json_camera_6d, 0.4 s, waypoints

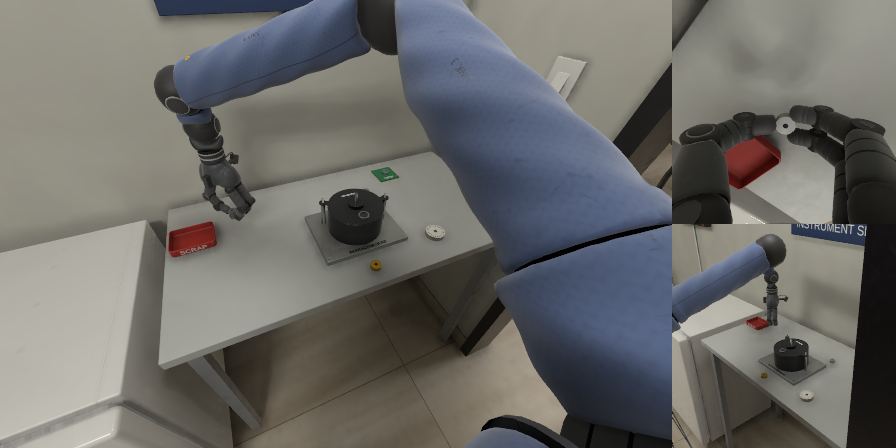R -306 -32 800, 1 74 67, 93 24 -28, 12, tips 0 -20 159, 15 15 160, -15 15 160. Base. Head -13 43. Camera 569, 0 -73 -68
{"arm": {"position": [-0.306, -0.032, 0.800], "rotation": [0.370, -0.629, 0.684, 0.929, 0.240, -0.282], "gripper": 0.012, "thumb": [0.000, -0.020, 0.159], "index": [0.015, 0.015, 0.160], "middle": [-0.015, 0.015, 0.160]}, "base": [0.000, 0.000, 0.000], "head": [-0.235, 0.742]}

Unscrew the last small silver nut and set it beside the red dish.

{"arm": {"position": [-0.307, -0.001, 0.829], "rotation": [0.454, -0.606, 0.653, 0.891, 0.306, -0.336], "gripper": 0.000, "thumb": [0.000, -0.016, 0.157], "index": [0.015, 0.011, 0.158], "middle": [-0.015, 0.012, 0.158]}, "base": [0.000, 0.000, 0.000], "head": [-0.235, 0.742]}
